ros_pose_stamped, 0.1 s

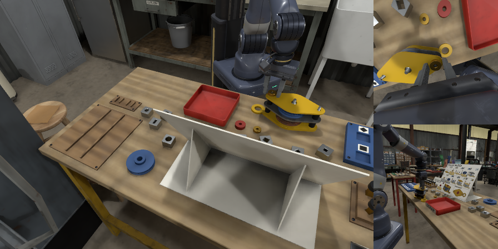R 405 -140 101, 0 0 -100, -81 -59 0, 36. Camera 916 -630 607, -67 22 -70, 36 93 -6
pose: {position: {x: 0.4052, y: -0.1400, z: 0.1010}, orientation: {x: 0.891, y: -0.453, z: 0.003, w: 0.001}}
gripper: {position: 0.0359}

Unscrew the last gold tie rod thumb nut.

pose: {position: {x: 0.4054, y: -0.1398, z: 0.1007}, orientation: {x: 0.741, y: -0.672, z: 0.006, w: -0.001}}
gripper: {position: 0.0413}
